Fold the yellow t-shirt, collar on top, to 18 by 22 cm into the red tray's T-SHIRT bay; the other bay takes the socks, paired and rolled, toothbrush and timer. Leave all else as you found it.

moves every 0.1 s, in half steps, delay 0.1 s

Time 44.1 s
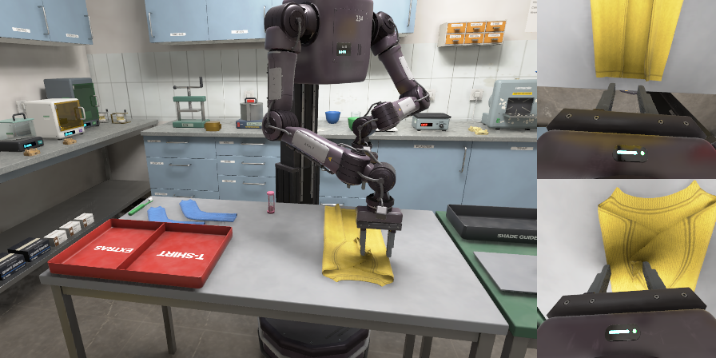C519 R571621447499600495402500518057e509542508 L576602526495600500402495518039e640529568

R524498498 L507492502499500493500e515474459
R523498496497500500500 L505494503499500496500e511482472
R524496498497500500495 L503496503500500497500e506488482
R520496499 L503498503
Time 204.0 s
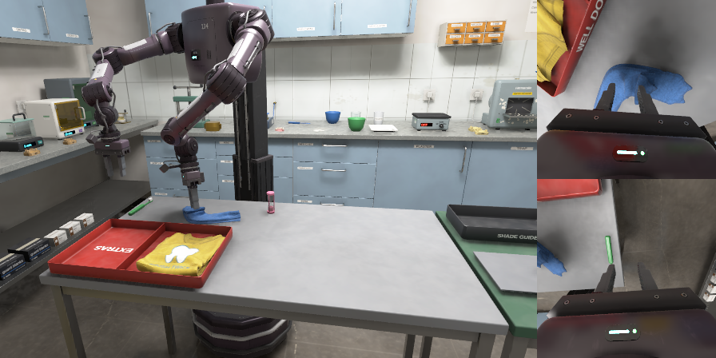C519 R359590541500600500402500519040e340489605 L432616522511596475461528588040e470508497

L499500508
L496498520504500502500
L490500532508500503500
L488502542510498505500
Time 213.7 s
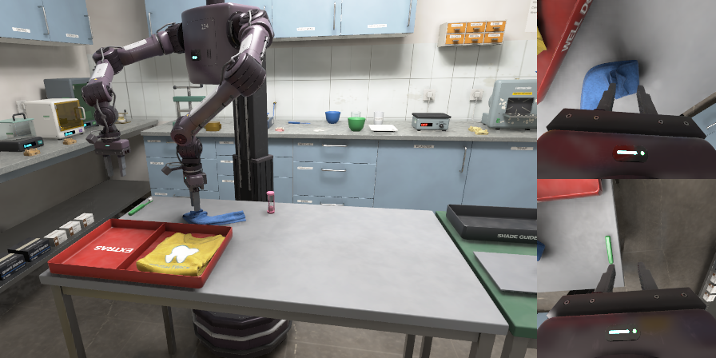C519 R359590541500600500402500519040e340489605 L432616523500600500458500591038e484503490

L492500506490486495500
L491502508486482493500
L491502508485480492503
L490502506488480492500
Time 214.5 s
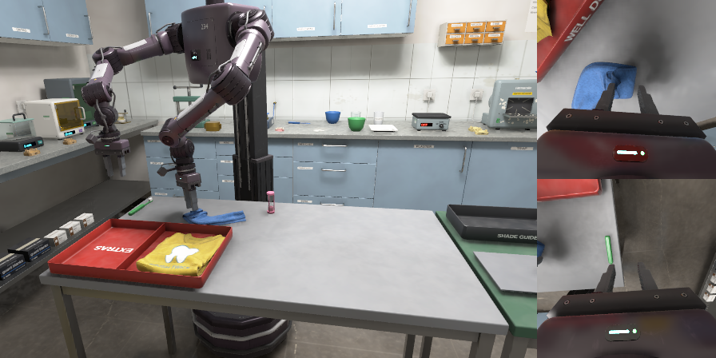C519 R359590541500600500402500519040e340489605 L429619525510599487441517579041e473510497

L503516500499498498500
L501516502
L501516502500498500497
L503512500
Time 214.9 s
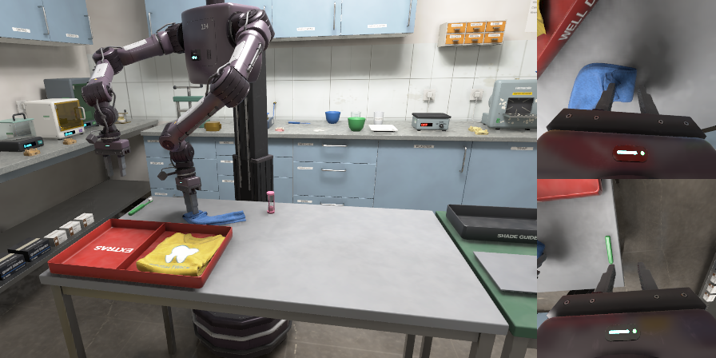C519 R359590541500600500402500519040e340489605 L429623525511598487440517578041e472512498

L503508500
L501504502
hold
hold
hold
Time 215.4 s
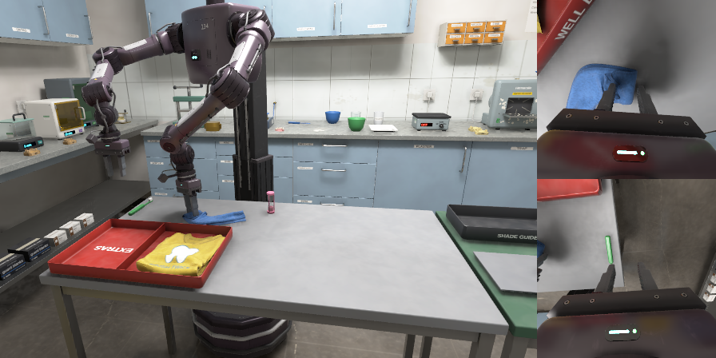C519 R359590541500600500402500519040e340489605 L429624524511598486440518578038e472512499

hold
L501500502500500500495
hold
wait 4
L501502502500500500492
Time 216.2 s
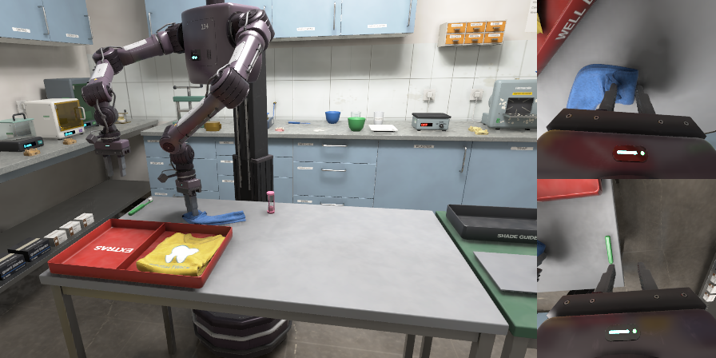C519 R359590541500600500402500519040e340489605 L429623524511598486440518578033e472512499

L503502500497500500500
L503502500496500498496
L503502500496500495500
L503502500497500497494e484500506
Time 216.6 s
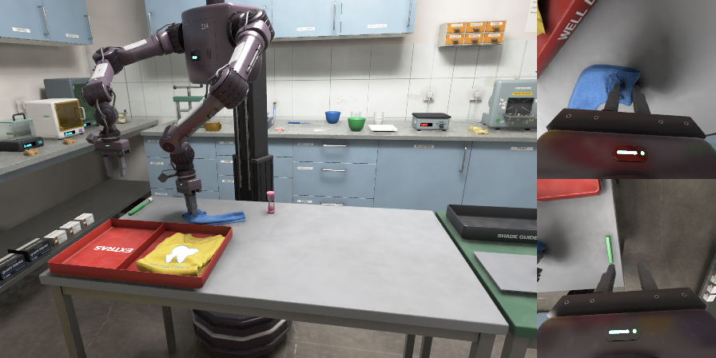C519 R359590541500600500402500519040e340489605 L429623524513598484440521577022e471513500

L504502499496500498500
L504502499496500498492
L504502499496500495492
L506502498496500495500
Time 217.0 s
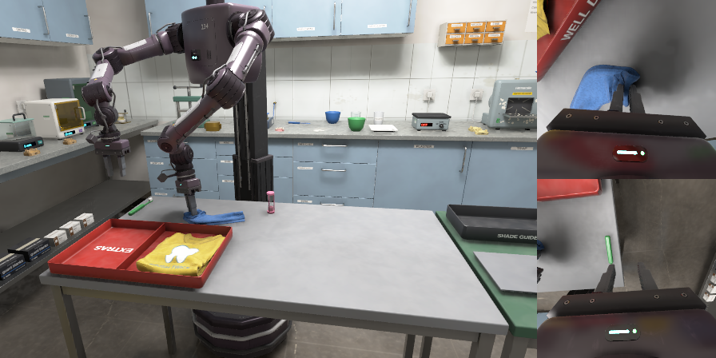C519 R359590541500600500402500519040e340489605 L430623523515597480441525577008e468513501

L506500498493500495500
L506500498
L504502499497500497500
hold
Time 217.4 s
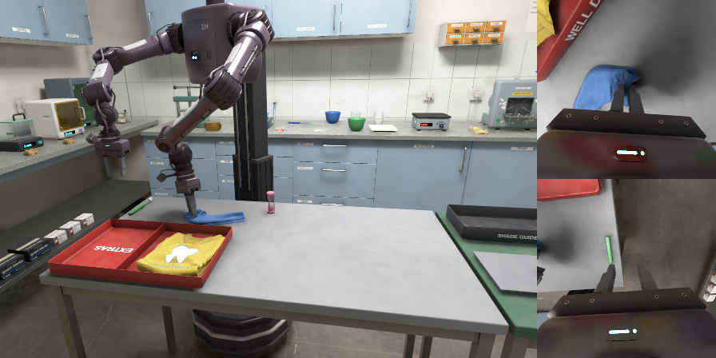C519 R359590541500600500402500519040e340489605 L430623523518596477441529576008e466514502

hold
hold
L504498499504498505500
L506492500509498508500
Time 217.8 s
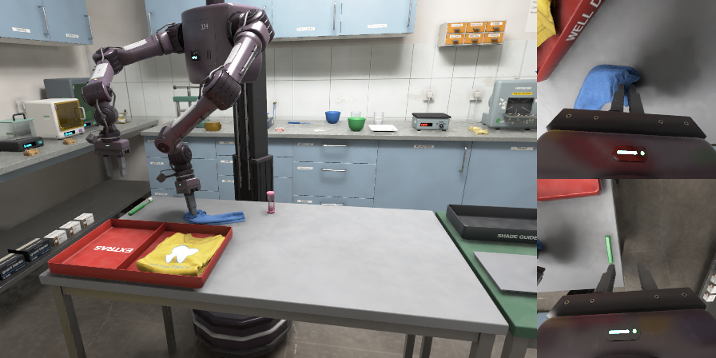C519 R359590541500600500402500519040e340489605 L430623523518596477441529576008e467513502

L506488500513496510495
L504486499516494513500
L504484499519494516500
L503484500519494516500
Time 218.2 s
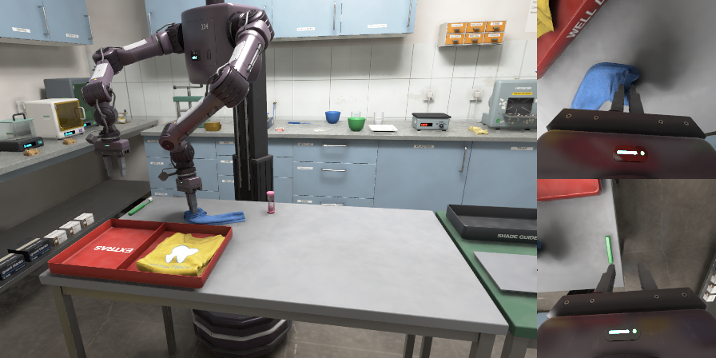C519 R359590541500600500402500519040e340489605 L431621523511599488437516576007e477509495

L504486499517492517500
L506486498517490517500e556476479
L510486497518486518500e558476482
L512488495520484520500
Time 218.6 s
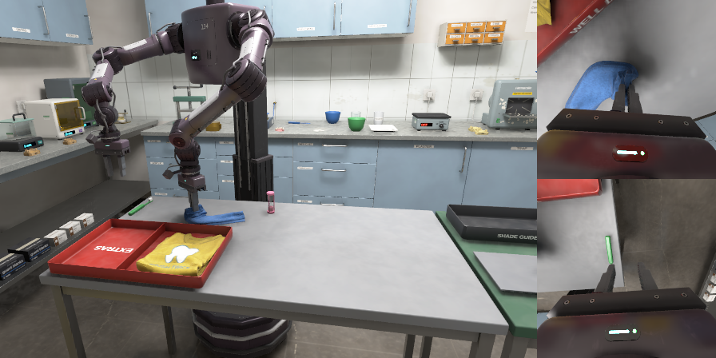C519 R359590541500600500402500519040e340489605 L432617522498600502431497572005e490505491

L513492494520484520500
L513494491517484520500
L513496491517482520500
L513498494517482520500
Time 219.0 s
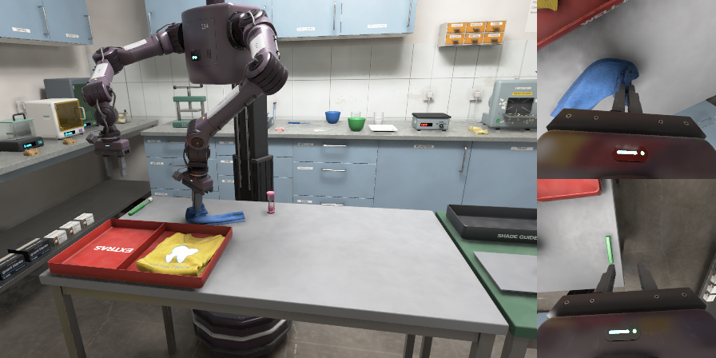C519 R359590541500600500402500519040e340489605 L434616520482597514424477561004e505501490

L513500494514482520500
L513500491513482521500
L513500491513484521500
L513500494513484521500
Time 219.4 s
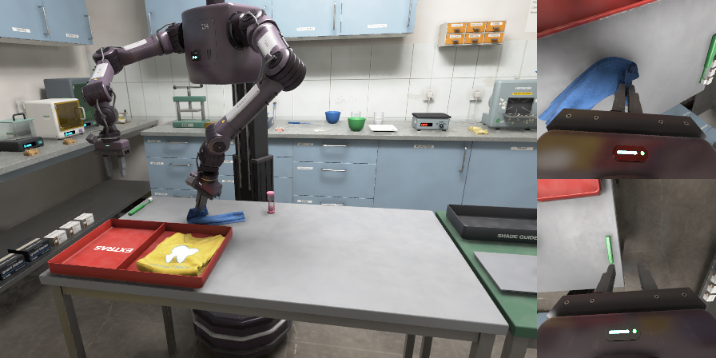C519 R359590541500600500402500519040e340489605 L437616518465591521422459547004e516499492

L513502494511484522500
L513504494510484523500
L513506494508486522500
L512508492510486521500
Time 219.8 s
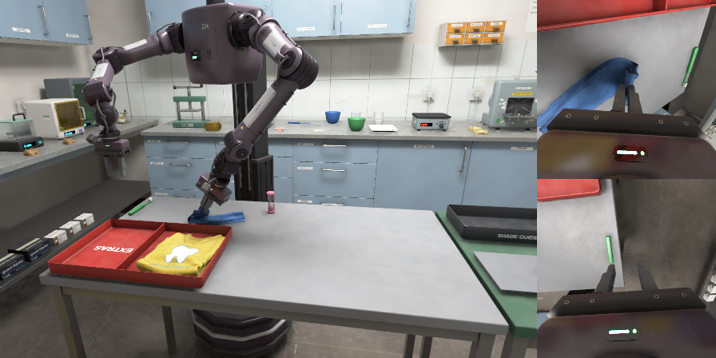C519 R359590540500600500402500519040e340489605 L440617516448582523425443534004e523499496

L507506496507488518500
L507504499505492512500
hold
hold
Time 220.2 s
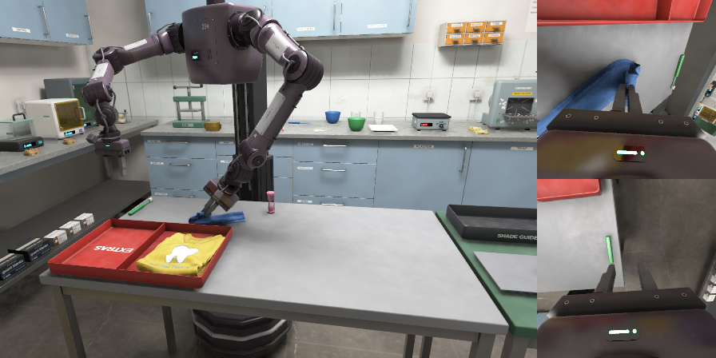C519 R359590540500600500402500519040e340489605 L442618515438575523430433526004e525501498

hold
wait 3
L498498504
hold
hold
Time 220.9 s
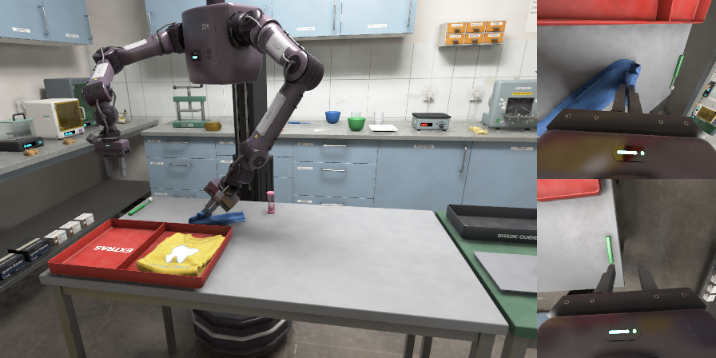C519 R359590540500600500402500519040e340489605 L442618515438575523430434525004e525501498

hold
hold
L504500502500496503500
L508504501501494504500
L513506500501492504500
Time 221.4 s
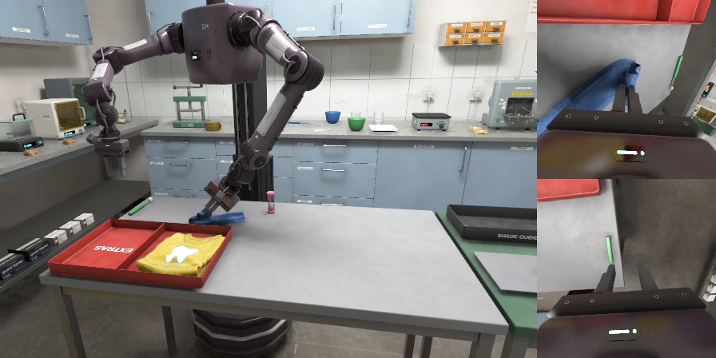C519 R359590540500600500402500519040e340489605 L443619515436574522430432524004e526501498

L514506498501490504500
L513504500501492504500
L507502499501494504500
L503500500500496503500
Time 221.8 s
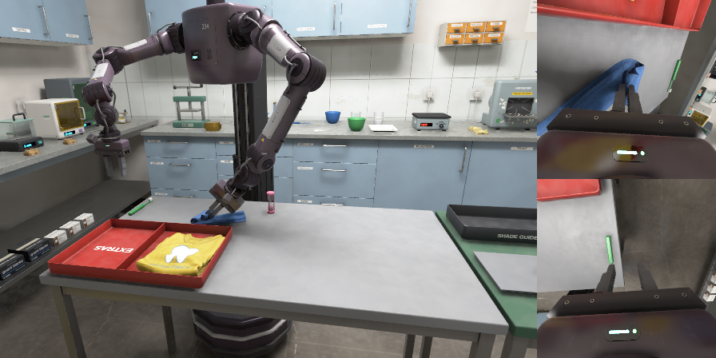C519 R359590540500600500402500519040e340489605 L445620514432571519431430519004e527502500

L501500502
hold
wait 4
L500498503500500500510
L497496503500500500514e492498494
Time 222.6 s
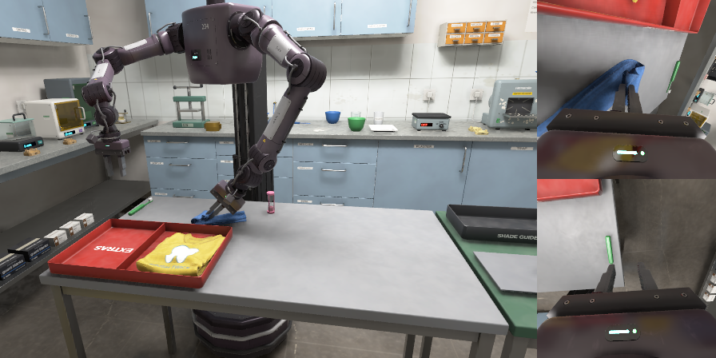C519 R359590540500600500402500519040e340489605 L445620514432571518431430519004e527503500

L497496503
L497494503500500500518
L500494506500500497500
L500494503499500496504
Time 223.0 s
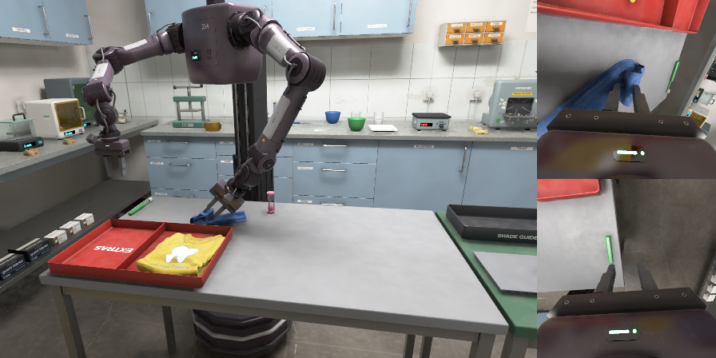C519 R359590540500600500402500519040e340489605 L445619514433572518431430519022e527502499

L501492502496500493500
L503492500497500490503
L501492502495498485500
L503492500494496481503
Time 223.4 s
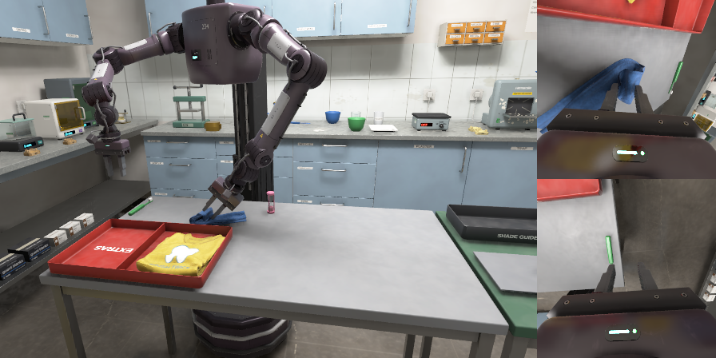C519 R359590540500600500402500519040e340489605 L445618514439577516425437520029e527499498

L506490500495496478500
L506490500494496474504
L504492502494494471500
L503494503494494471504
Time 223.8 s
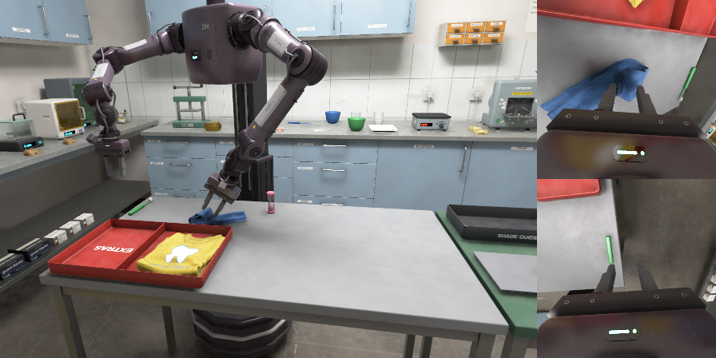C519 R359590540500600500402500519040e340489605 L446616514454588510414453519036e527497496

L498492504494498468500
L494492502494498465504
L490494503493498464500
L487494506491498465504e426522481
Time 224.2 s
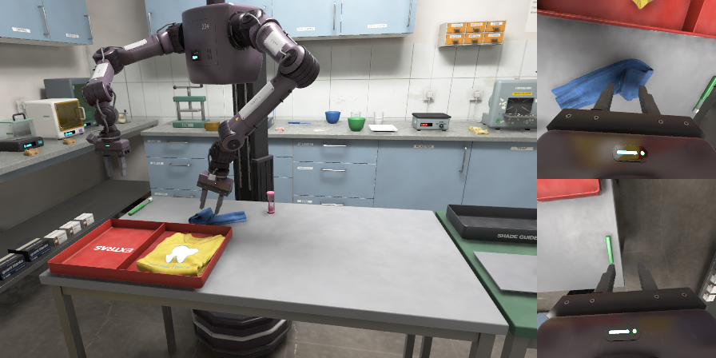C519 R359590540500600500402500519040e340489605 L445615514478597505404477519044e518500494

L488494505494500471500
L491496502496500480500
L497496503
L503498503499500496500
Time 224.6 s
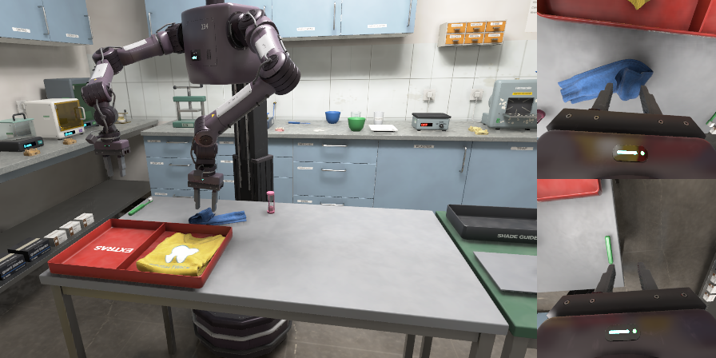C519 R359590541500600500402500519040e340489605 L443614514493600501402493519048e508503492

hold
hold
hold
hold
L490498503497506497500
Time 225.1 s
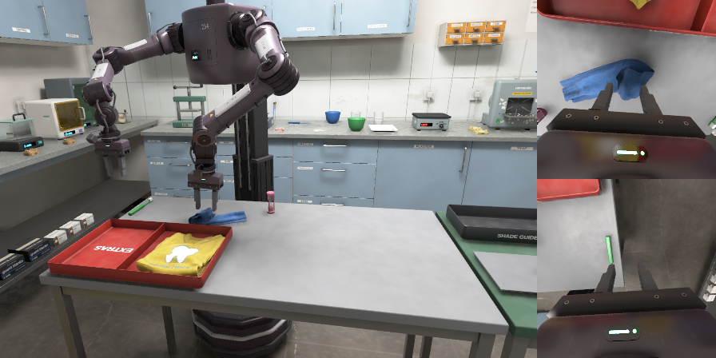C519 R359590540500600500402500519040e340489605 L443614514494600501402494519048e507503492

L481498506495514491497
L475500508495518485500
L472502508496522483500
L471500506494524484500
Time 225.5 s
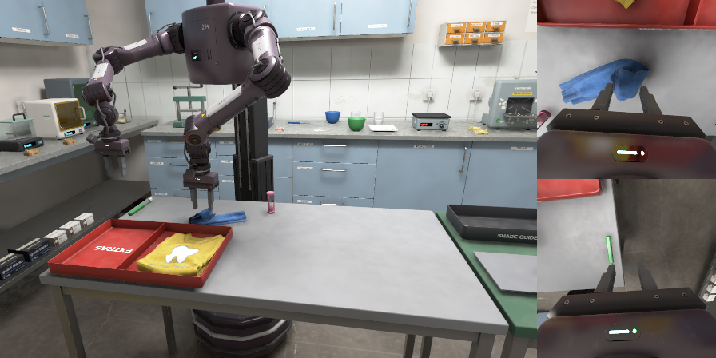C519 R359590540500600500402500519040e340489605 L439614515502600499405502530048e496506492

L474500506494522484500
L480500507494518487500
L485500505494514490500
L495504504496510493500
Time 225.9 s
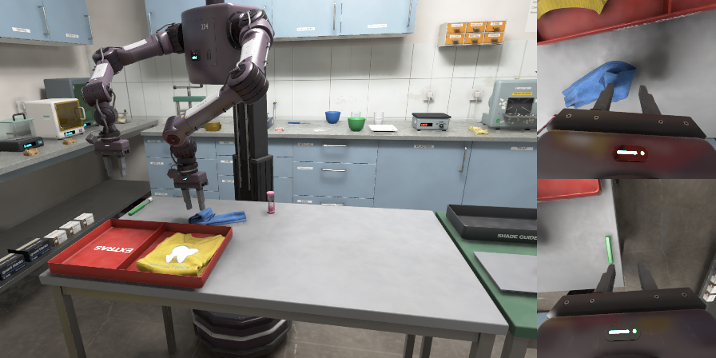C519 R359590541500600500402500519040e340489605 L433615516512599493411514544045e483509494

L500508503499506496500
L503514500499504498497
L503518500499504498500
L501520502
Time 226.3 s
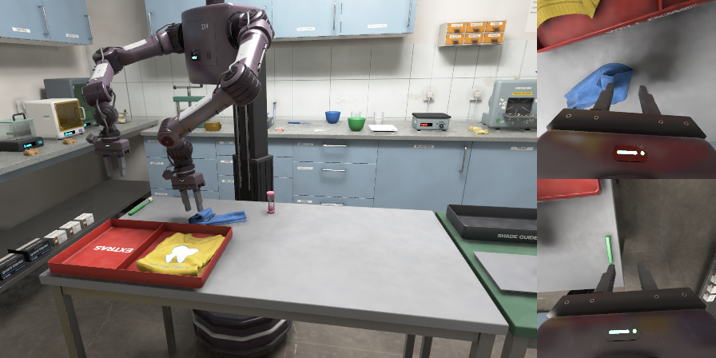C519 R359590541500600500402500519040e340489605 L433617516515598491414517548045e480511495

L500520503499502498500
L501520502
L501518502500502500500
L501514502500502500500
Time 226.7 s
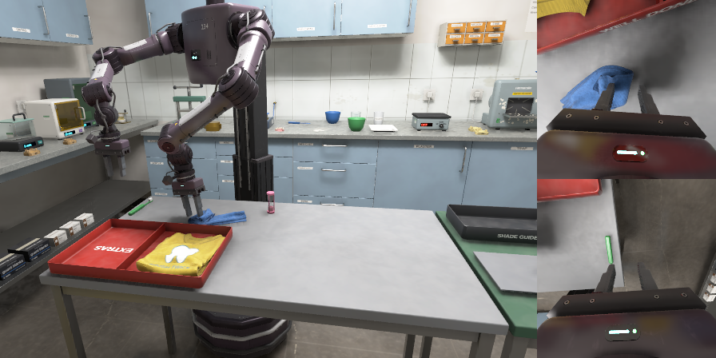C519 R359590541500600500402500519040e340489605 L433622516516598491415519549042e479513497

L501508502
hold
hold
L501502502500500500495
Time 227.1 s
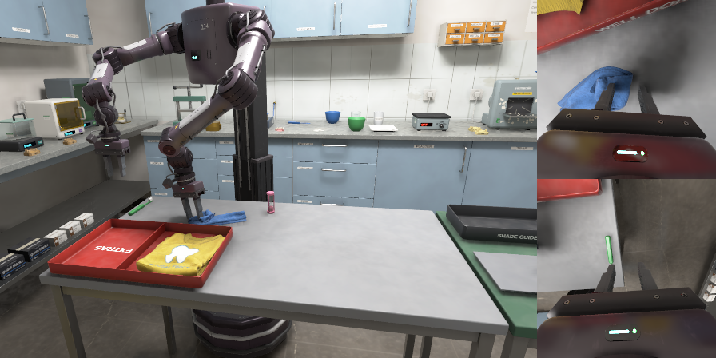C519 R359590541500600500402500519040e340489605 L433623517516598490416519550042e478513498

L503504500500500500490
L503502500499500498500
L504502499499500498485
L504502499499500498500
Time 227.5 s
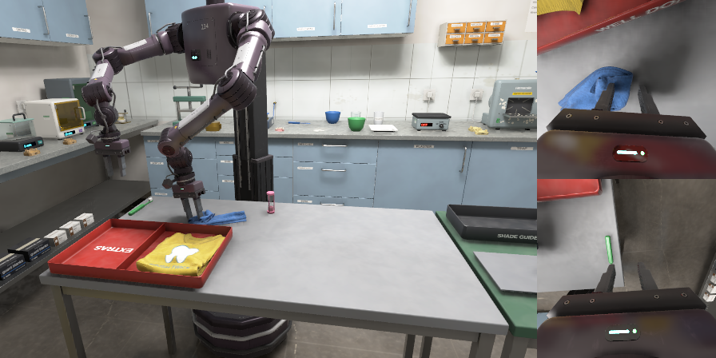C519 R359590541500600500402500519040e340489605 L433624516518598490416521550029e477513498

L503502500497500497493
L503502500
L503504500499500498492e488498502
L503504500497500497500
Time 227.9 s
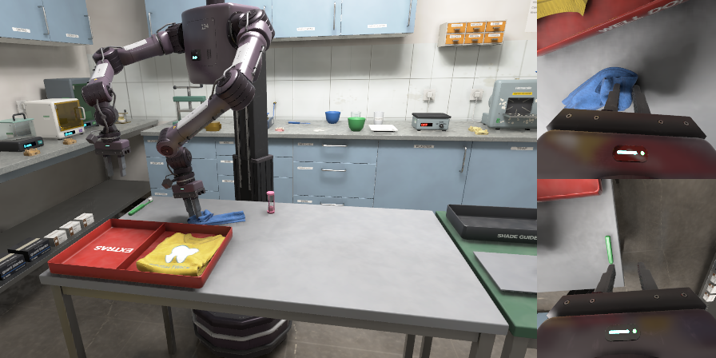C519 R359590541500600500402500519040e340489605 L434623516520597488417524550015e475513499

L501504502499500498492
L503504500499500498492
L506504500497500497500
L507504499497500497500
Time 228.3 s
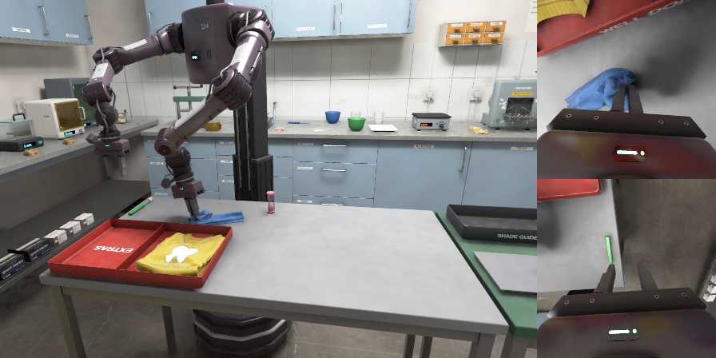C519 R359590541500600500402500519040e340489605 L434623516523596486417527550006e473513499

L509504498497498497500
L507504499497498497500
L506504500499500498500
hold
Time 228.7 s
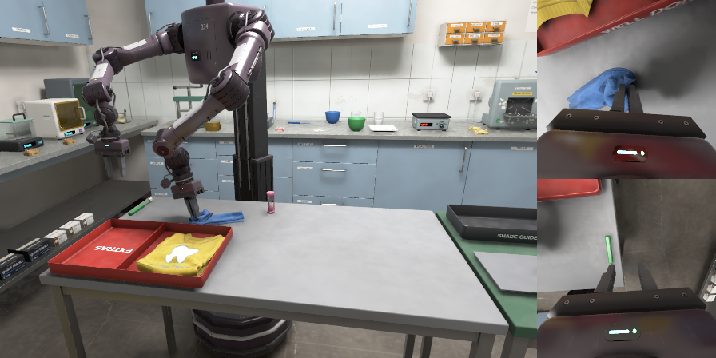C519 R359590541500600500402500519040e340489605 L434623516525596485418529549006e472514500

hold
L504500502
L502498506501502502500
L499496508501506502500
L495494512503506503500
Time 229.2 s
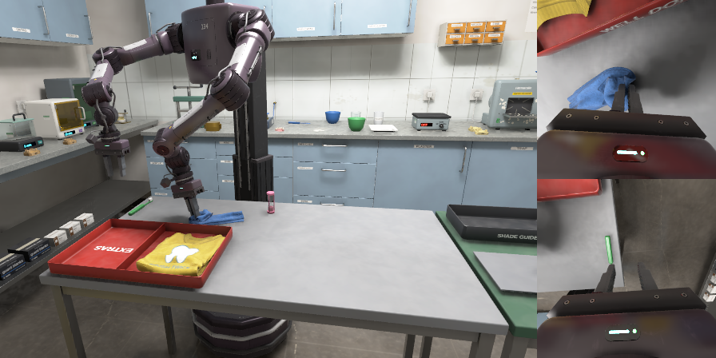C519 R359590541500600500402500519040e340489605 L434623516524596485419528551006e472514500

L492496518503508503500
L490496519503512503500
L488496523504518505500
L485498526502520506500
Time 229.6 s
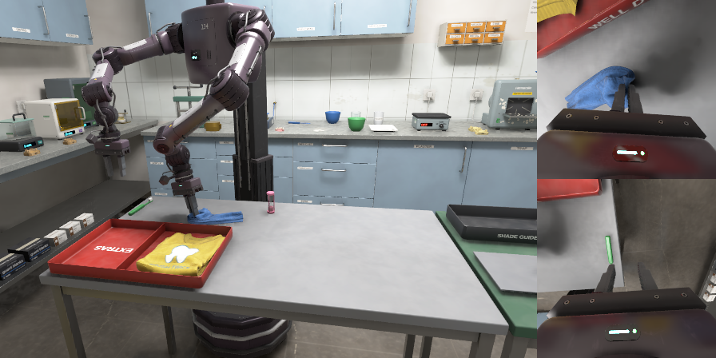C519 R359590541500600500402500519040e340489605 L431622520520597485423525559006e472514500

L485498526502522506500
L485498526505522506500
L487498524507520505500
L490496522508516506500
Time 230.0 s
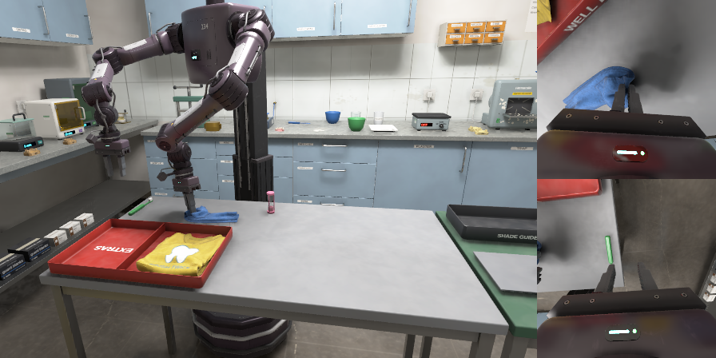C519 R359590541500600500402500519040e340489605 L428622526514598486433520571006e471513500

L493492516509512508500e510486487
L496492511512508511500e517484483
L498490510513508512500
L499486511513508512500
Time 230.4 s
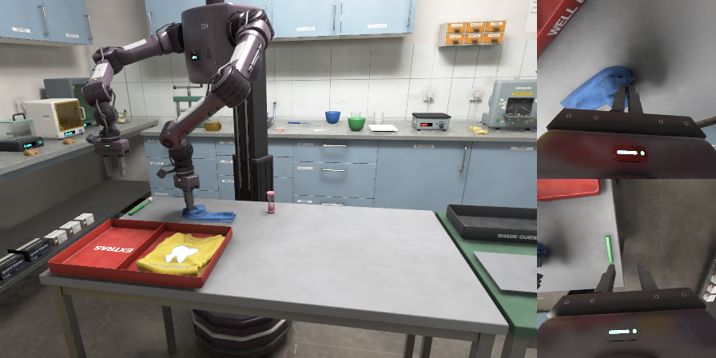C519 R359590541500600500402500519040e340489605 L426620529505600493438509578006e475511497

L499488508512504511500
L500492506509502508500
L500494503
hold
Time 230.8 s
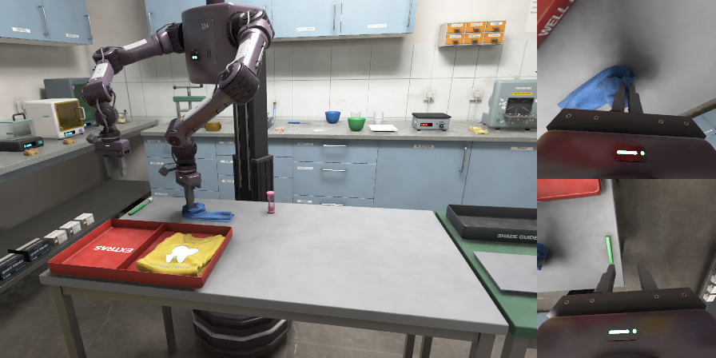C519 R359590541500600500402500519040e340489605 L426618530499600500439500579005e480509494

hold
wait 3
L503500500
hold
L503500500
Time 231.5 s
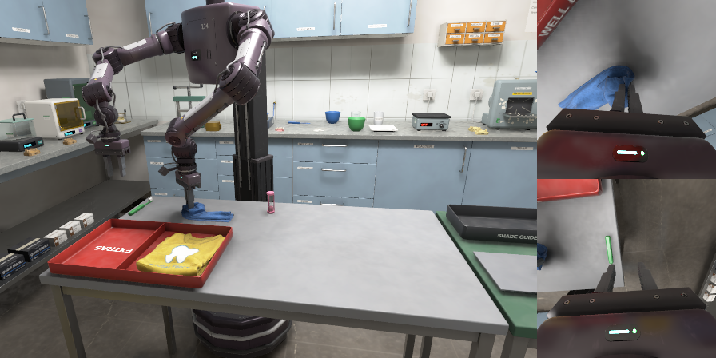C519 R359590541500600500402500519040e340489605 L426618530499600500439500579005e480509494

hold
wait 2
L506494500504496502500
L509488498508492506500
L510484497511488509500
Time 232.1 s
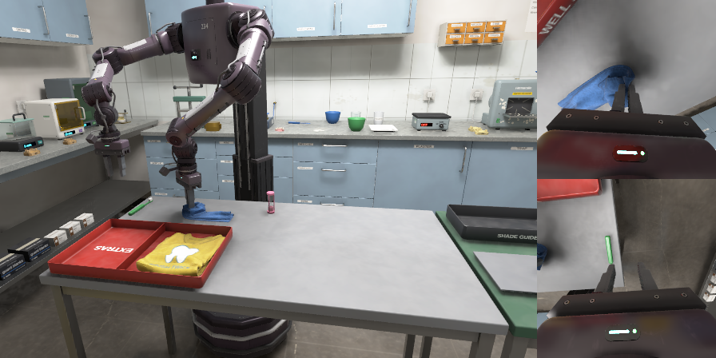C519 R359590541500600500402500519040e340489605 L427617529497600503437496577005e483508493

L513482497513484512500
L516484494515482514500
L516486494515482514500
L517490496515482514500
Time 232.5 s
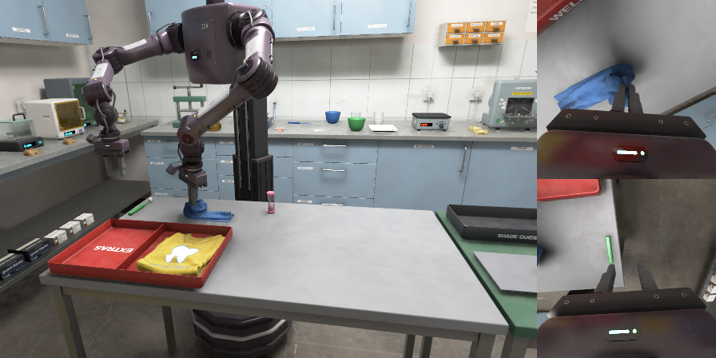C519 R359590541500600500402500519040e340489605 L430614528487598512428482567005e496505491

L519494494513482515500
L519496492511480517500
L520496493511480517500
L522496492511480517500
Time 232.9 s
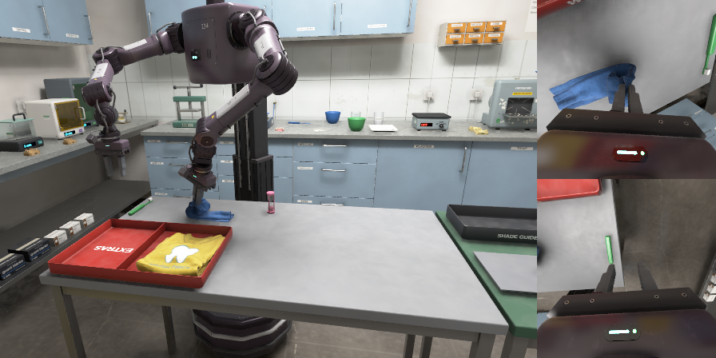C519 R359590541500600500402500519040e340489605 L434613526473595518422467554005e510502492

L522498492511482517500
L520500493510482518500e538486507
L520504493509482516500
L519506492507482518500
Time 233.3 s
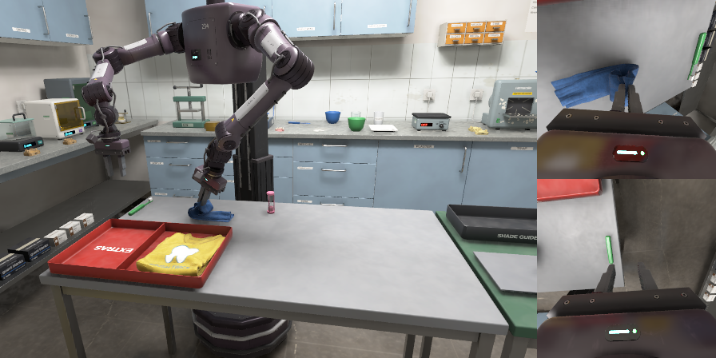C519 R359590540500600500402500519040e340489605 L439613524459589521421454539005e520499494

L519508492507482518500
L519508494506484516500
L516508494506486516500
L515510495506486516495
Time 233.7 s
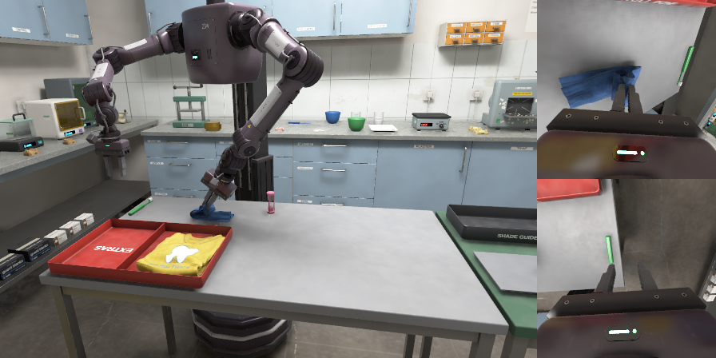C519 R359590540500600500402500519040e340489605 L443615522445581519423442527005e526498497

L512512498504486517500
L510512497504486517500
L509510498505488515500
L507508499502492512500
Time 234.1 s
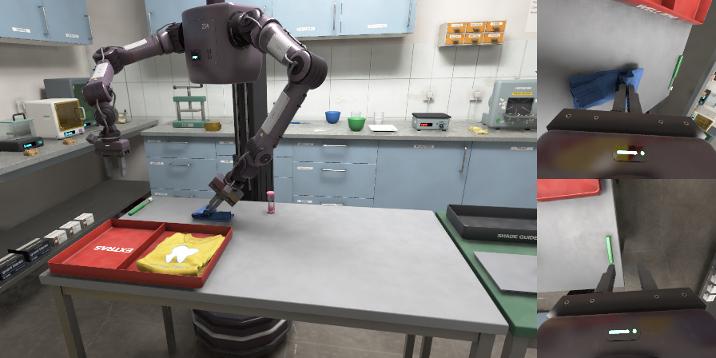C519 R359590540500600500402500519040e340489605 L445618521434573516429432517004e528501500

L504506502502494509500
L503504503501496504500
L501500502
hold
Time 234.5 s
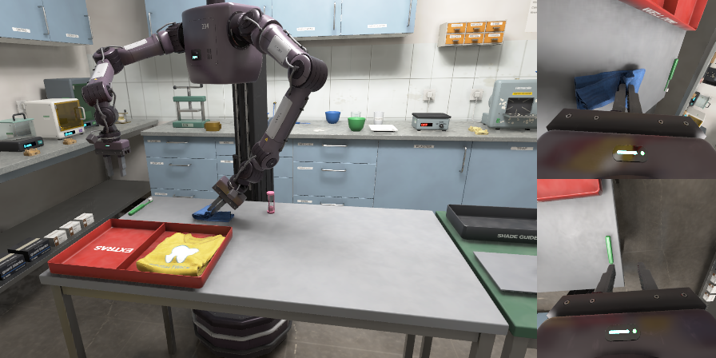C519 R359590540500600500402500519040e340489605 L446619520430570514431429515004e528503501

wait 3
L498500504
hold
hold
L500498503
hold
hold
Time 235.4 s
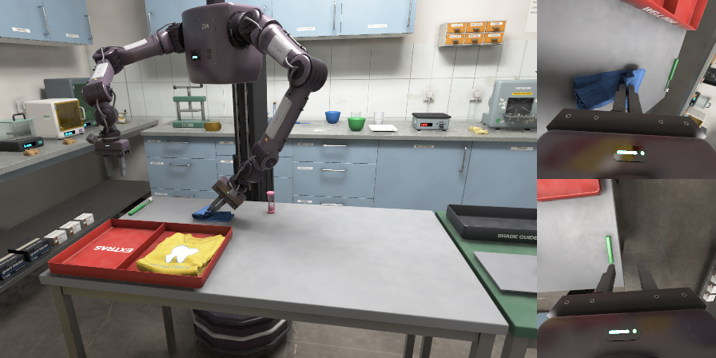C519 R359590540500600500402500519040e340489605 L445619521431571514431429515004e528503501

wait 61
L504500502500498500500
L508500501500494500500
L513502500500492500500
L513502500500492500500
L512502498500494500500
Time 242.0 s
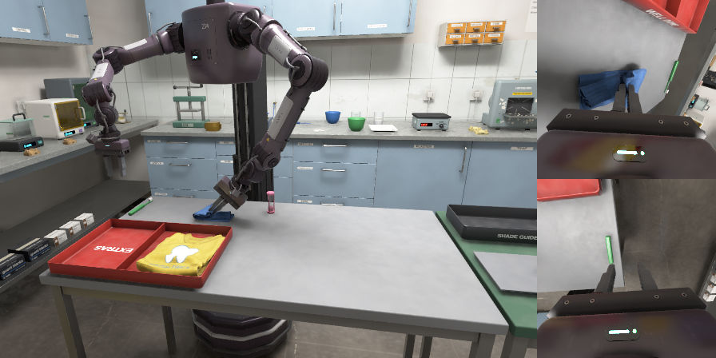C519 R359590540500600500402500519040e340489605 L447619520430571512430429512004e529503502

L507500499500496500500
L504500502
hold
hold
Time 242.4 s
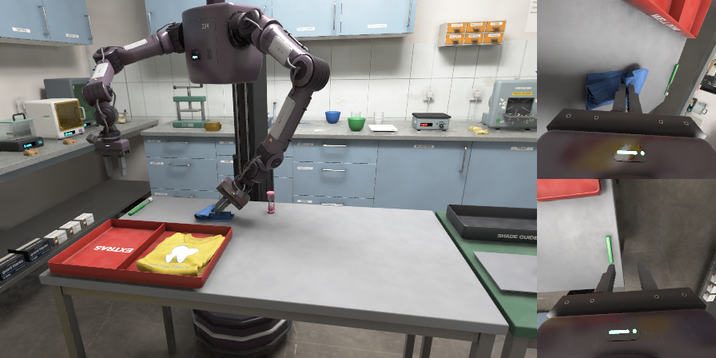C519 R359590540500600500402500519040e340489605 L449620520430571510430429510004e530503502

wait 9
L498498501500498500510
L498498501500498500507
L498496504500500500514
L497496503
